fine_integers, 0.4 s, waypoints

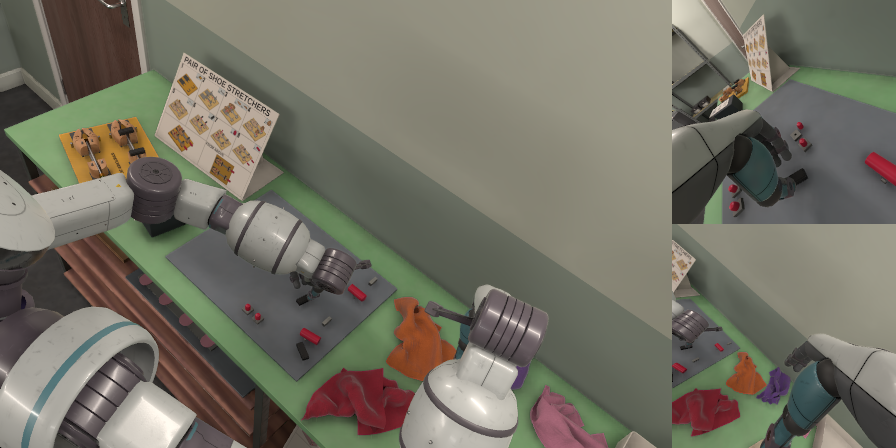R 465 -672 459, 0 0 -100, 100 0 0, 119, tips 21 -14 152, 30 130 154, 6 130 155. L 668 -264 62, 0 0 -100, -47 -88 0, 28, tips 21 -34 153, 33 -82 154, 9 -82 155. Base. Camera -152 -605 1303, 64 23 -74, 46 -88 13
46536,-67168,45872,22204,22209,18,11900,2129,-1357,15191,2995,12957,15361,574,13026,15452,66753,-26387,6210,30479,-7529,-20,2781,2121,-3382,15287,3331,-8174,15435,882,-8231,15460,0,0,0

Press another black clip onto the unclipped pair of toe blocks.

46539,-67221,45900,22210,22221,-1,11900,2125,-1353,15192,2996,12954,15362,572,13023,15453,66734,-26454,5206,30493,-7719,-40,2778,2156,-3372,15273,3328,-8180,15433,885,-8237,15457,39,34,-2
